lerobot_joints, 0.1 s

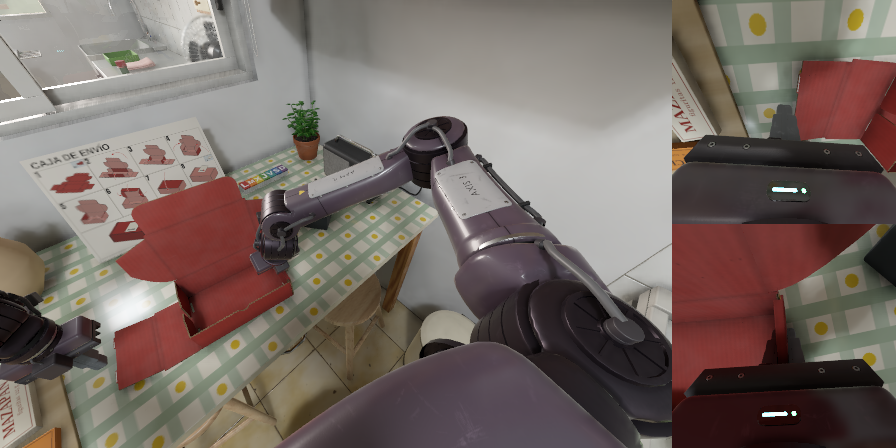R joints 93 35 -114 102 -55 -28 152, 553 -126 21, 48 1 -88, 2 -100 0, 9. L joints 101 49 -117 91 -68 11 133, 512 271 37, -1 -8 -100, 1 -100 8, 0. Torso joints 629. Base. Camera 120 -44 592, 58 -39 -72, -56 -83 0
{"right_j1.pos": 93.2, "right_j2.pos": 35.0, "right_j3.pos": -113.7, "right_j4.pos": 102.4, "right_j5.pos": -54.8, "right_j6.pos": -27.9, "right_j7.pos": 152.1, "right_grip.pos": 8, "left_j1.pos": 101.1, "left_j2.pos": 48.7, "left_j3.pos": -117.4, "left_j4.pos": 90.8, "left_j5.pos": -67.8, "left_j6.pos": 10.7, "left_j7.pos": 132.7, "left_grip.pos": 0, "t1.pos": 628.8, "forward.pos": 0.0, "left.pos": 0.0, "turn_left.pos": 0.0}

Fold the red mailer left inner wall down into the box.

{"right_j1.pos": 92.2, "right_j2.pos": 35.3, "right_j3.pos": -115.0, "right_j4.pos": 103.0, "right_j5.pos": -52.2, "right_j6.pos": -31.1, "right_j7.pos": 151.4, "right_grip.pos": 1, "left_j1.pos": 97.8, "left_j2.pos": 51.1, "left_j3.pos": -116.7, "left_j4.pos": 89.5, "left_j5.pos": -63.1, "left_j6.pos": 12.5, "left_j7.pos": 129.9, "left_grip.pos": 3, "t1.pos": 628.4, "forward.pos": 0.0, "left.pos": 0.1, "turn_left.pos": 0.0}
